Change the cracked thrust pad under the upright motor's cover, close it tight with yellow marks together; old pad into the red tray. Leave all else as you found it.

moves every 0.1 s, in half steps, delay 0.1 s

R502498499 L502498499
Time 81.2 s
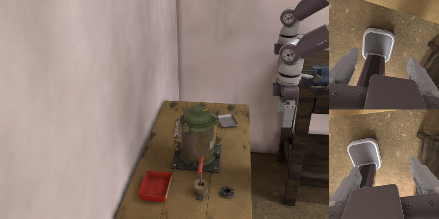C529 R611645582500600500510500599094e664554551 L591652507500600501510499600094e641562471

R502492499 L502492499
R503478498e502482499 L503480498e500482500
R502464496e500464500 L503466498e500464500
R502462496e497458502 L503460498e498460501
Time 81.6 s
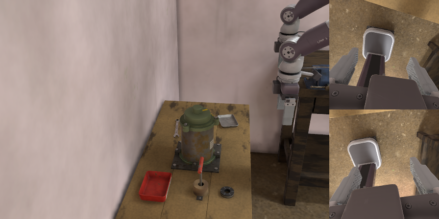C529 R611641582500600500510500599094e664553551 L591649507500600501510500600094e641560471

R503468498e498468501 L502468496e498468501
R502482499e500484500 L500484497e498484501
hold
hold
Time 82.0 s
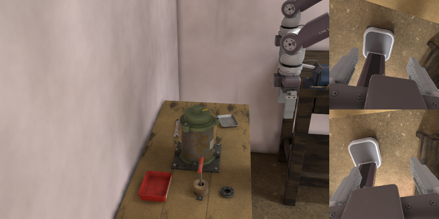C529 R611636582500600500510500599094e664546552 L591644507500600500510500600094e640553471

hold
hold
B501499500
B505495500
B511489500
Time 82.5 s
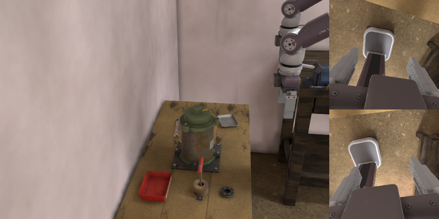C529 R611636582500600500510500599094e664546552 L591644507500600501510499600094e640554471

B517482500
B523476500
B529471500
B534466500
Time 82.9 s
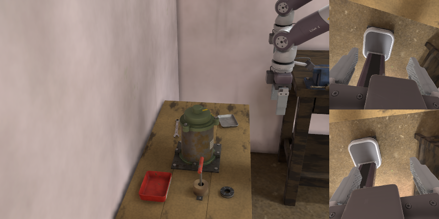C529 R605636590499600500510500599094e658546560 L585643515500600501510499600094e634554479

B538461499
B542457499
B545455500
B547453500
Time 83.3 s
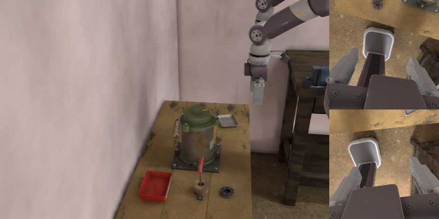C529 R591636609500600500510500599094e643546578 L570644534500600501510499600094e619554498

B548452500
B547452500
B546452500
B545454499
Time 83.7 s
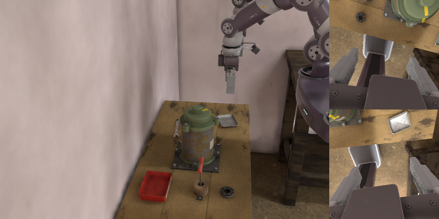C529 R571636633500600500510500599094e624546602 L550644558500600500510500600094e600554521

B544456499
B540460500
B535464500
B530469500
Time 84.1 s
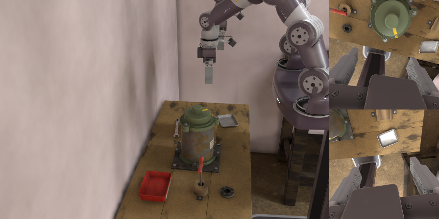C529 R554637654500600500511500599094e607546623 L533644579500600500510500600094e583553542

B525474500
B520480500
B514486500
B507493500
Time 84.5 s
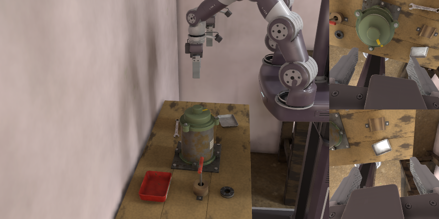C529 R544636667500600500511500599094e598546636 L524644592500600500510500600094e574553555

hold
hold
E502501
E519510
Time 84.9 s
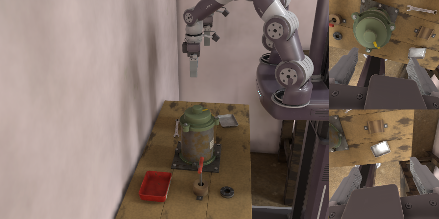C529 R543636669500600500511500599094e596546638 L522644594500600501510499600094e572553557

E548526
E579543
E598554
E598553
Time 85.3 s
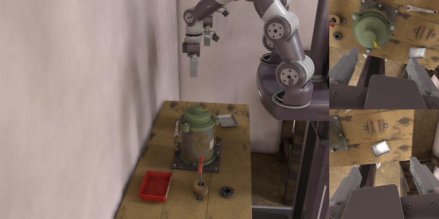C529 R543637669500600500511500599094e595546638 L522644594500600500510500600094e572554557

E577542
hold
hold
hold
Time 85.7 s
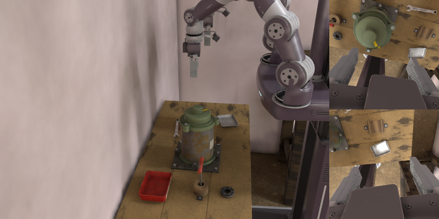C529 R543636669500600500511500599094e596546638 L522644594500600501510500600094e572554557

hold
hold
hold
hold
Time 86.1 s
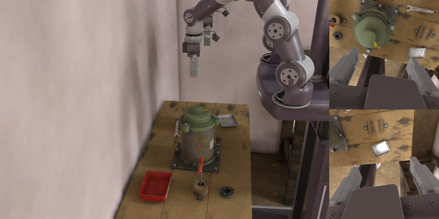C529 R543636669500600500511500599094e596546638 L522644594500600500510500600094e572554557

R503512470500500500460 L505506467500498500500
R505526437500502500460 L508514433500496500500
R509534415500502500460 L510518411500494500500
R508536405500502500465 L512520401500494500500
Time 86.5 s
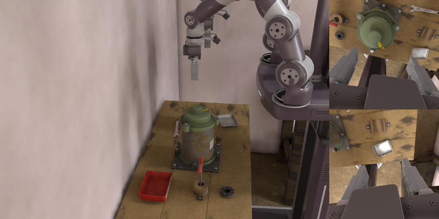C529 R543640663500600500511500599054e596546636 L522645587500600500508500600094e573552554

R508540403500502500500 L511522399500494500500
R508540405 L512522401500492500500
R508542407498502500500 L512522401498492500500
R508542407498504500500 L512522401498494500500
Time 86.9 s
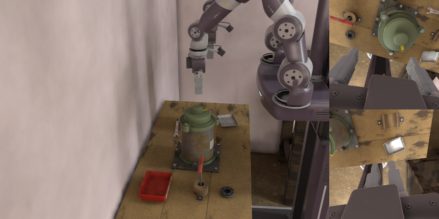C529 R544648642500600501513499599019e596546630 L525650565500600502503498600094e575549545

R506540407 L510522401498494500500
R506540405498502502500 L509522399498492500500
R508542405 L512522401498492500500
R508542405498502500500 L512522401498494500500
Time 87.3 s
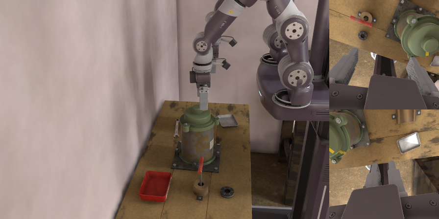C529 R545658621500600501515499599019e590548624 L526656543500600502498498600094e575549536

R508542405498502500500 L511522399498494500500
R506542405498502500500 L510522403498494500500
R506542407498502500500 L510520411498494498500
R506540409496504500500 L509518421496494500500
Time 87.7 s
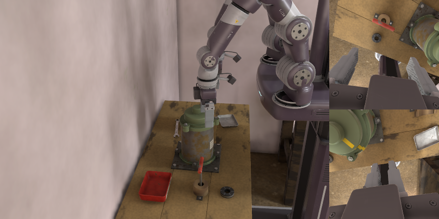C529 R546668600500600502516498599019e583553614 L528661521500600502493498600094e573550528

R505536415 L507514439496496500500
R506532425 L504508457498498500500
R505526441 L502502478498498500500
R505518459498502502500
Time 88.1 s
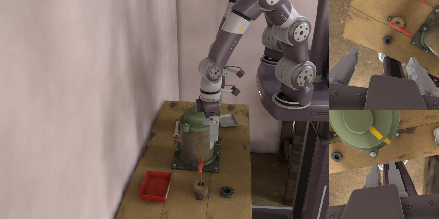C529 R547676581500600501518499598019e578560601 L530664507500600501490499599094e571552521

R502508482
R502502496498500500500
hold
hold
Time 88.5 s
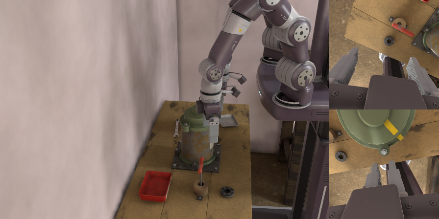C529 R547679576500600501519500598019e577562598 L530665506500600500489500599094e571552521

R502498502
hold
R502498504 L504498504
R504496506 L504496504
hold
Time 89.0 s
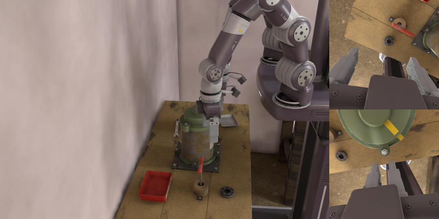C529 R547679576500600500519500598019e577562598 L530665506500600500489500599094e571552521

hold
hold
R494516504500498500500
R488530505500496500500
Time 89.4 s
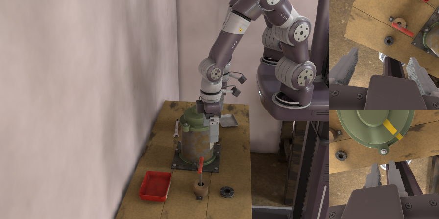C529 R547679576500600500519500598019e577562598 L530664507500600500489500599094e571552521

R488534505500496500500
R490532505500496500500
R494526504 L502498504
R500520504
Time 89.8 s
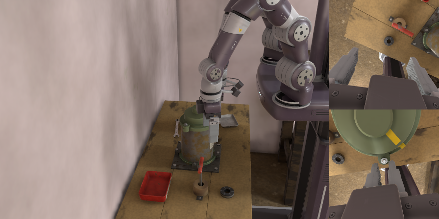C529 R544686577500600500516500599019e572568596 L530664506500600500489500599094e571552521

R502518502
R502516502
R502510502
hold
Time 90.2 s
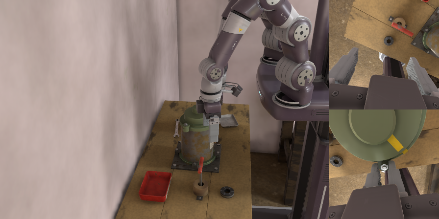C529 R544691577500600500515499599019e569571594 L530664507500600500489500599094e571552521

hold
hold
R502498502500476500482
R502498502500450500500
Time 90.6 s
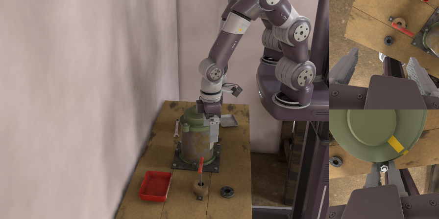C529 R544691577500600500513500599019e569571594 L530664507500600500489500599094e571552521

R502498502498426500500
R502498500498408500500
R502498500500402500500
R502498500500400500500
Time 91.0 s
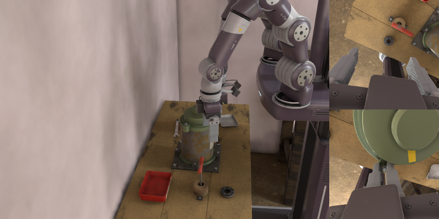C529 R544691577500600500454500589012e569571595 L530664507500600500489500599094e571552521

R502498500500398500500
R502498498500398500500
R504498498500400500500
R504498498498400500500
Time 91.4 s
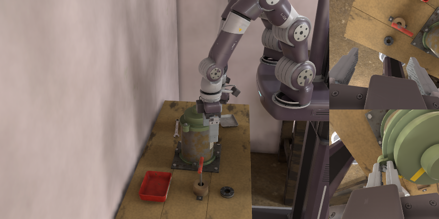C529 R544691578500600501405499532012e569571594 L530664507500600500489500599094e571552521

R504498498498400498500
R504498498500400498500
R504498498500400500500
R506498497498400500500
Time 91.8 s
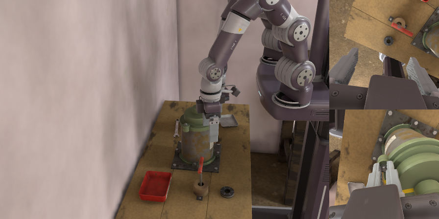C529 R543691578500600501410500456012e569571595 L530664507500600500489500599094e571552521

R506498497498400498500
R506498499500398498500
R506498499500398498500
R506498499500398498500 L504498500
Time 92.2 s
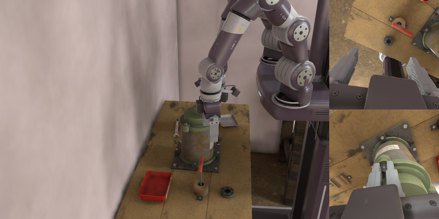C529 R543691577500600500466500406012e569571595 L530664507500600500489500599094e571552521

R506498499498398498500
R506498501498406500500
R506498501500442500500
hold
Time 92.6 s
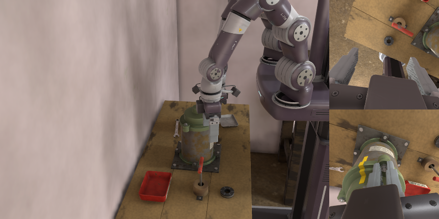C529 R543691577499600500535500406012e570571595 L530664507500600500489500599094e571552521

R506498501500498498500
hold
hold
R506498501500524500510
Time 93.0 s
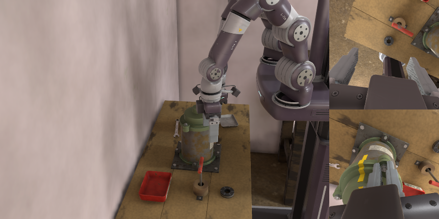C529 R543691577499600500539500408012e570571595 L530664507500600500489500599094e571552521

R506498501500552500506
R504498502500578500500
R502500502500600500500
R500500502500608500500
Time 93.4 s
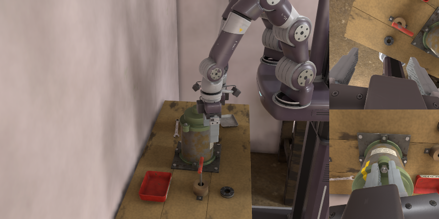C529 R544691577499600500494500400018e570571595 L530664507500600500489500599094e571552521

R502498502500610500500
R502498502500608500500
R502498502500608500500
R502498502500610500500
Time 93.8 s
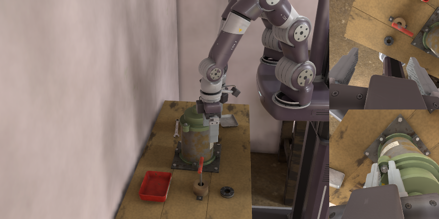C529 R544691577500600500422500438018e570571595 L530664507500600500489500599094e571552521

R502498502500608502500
R502500502500608502500
R504500502500610500500
R504498502500610500500
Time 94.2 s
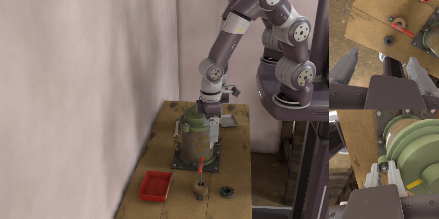C529 R544691577499600500401499516018e570571595 L530664507500600500489500599094e571552521

R502498502500610500500
R502498502500610500500
R502498502500608500500
R502498502500608502500
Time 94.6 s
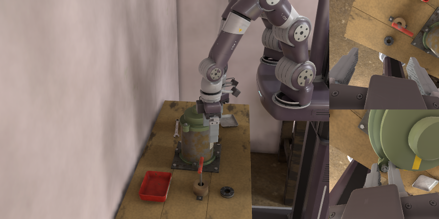C529 R544691577500600500446500584018e570571595 L530664507500600500489500599094e571552521

R502498502500608502500
R502498502498610500500
R502498502498610500500
R502498502500610500500
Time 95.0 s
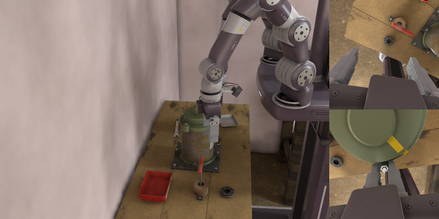C529 R544691577500600500526500596018e570571595 L530664507500600500489500599094e571552521

R502498502500608500500
R502498502500608502500
R502498502500608502500e496496494 Le502500500
R502498502500610500500
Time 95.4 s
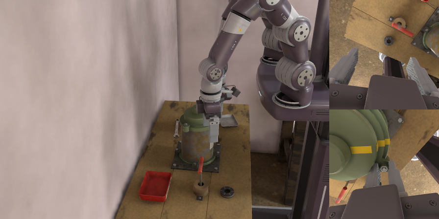C529 R544691577500600500589500545018e570571595 L530664507500600500489500599094e571552521

R502500502500602500500
R502500502500562500500
R504498502500522500500
hold
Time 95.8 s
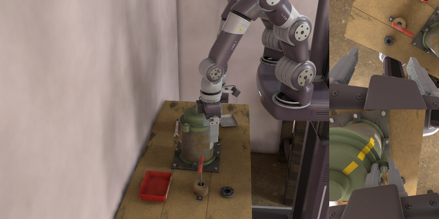C529 R544691577500600500599500488018e569571594 L530664507500600500489500599094e571552521

R502498502
R502500502500496502482
R502500502500476500500
R504498502500452500500
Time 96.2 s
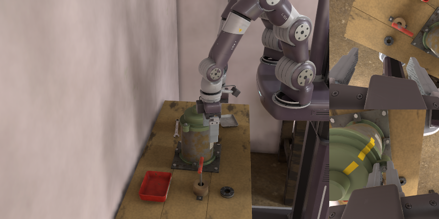C529 R544691577499600500600501490012e569571594 L530664507500600500489500599094e571552521

R504498502500422500500
R504498502500402500500
R504498502500392498500
R504498502500390498500
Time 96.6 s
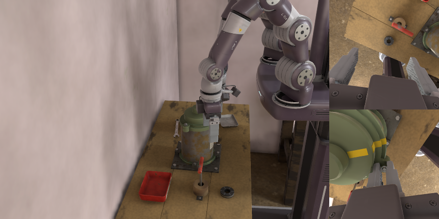C529 R544691577499600500586501551012e569571594 L530664507500600500489500599094e571552521

R504498502500390500500
R504498502500390500500
R504498502500390498500
R504498502500390498500
